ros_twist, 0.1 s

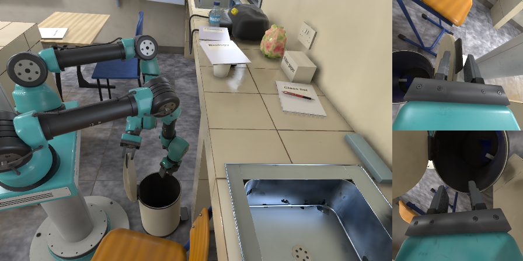R 506 -7 481, -37 0 -93, 87 35 -35, 44. L 331 39 610, -32 -87 -38, -94 24 25, 31. Camera 349 -795 1491, 27 70 -66, 95 -30 7

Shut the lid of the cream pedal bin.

right_twist: {linear: {x: 0.029, y: -0.024, z: 0.233}, angular: {x: -0.03, y: -0.13, z: 0.47}}
right_gripper: {position: 0.049}
left_twist: {linear: {x: 0.024, y: -0.007, z: 0.000}, angular: {x: 0.00, y: 0.00, z: 0.00}}
left_gripper: {position: 0.031}
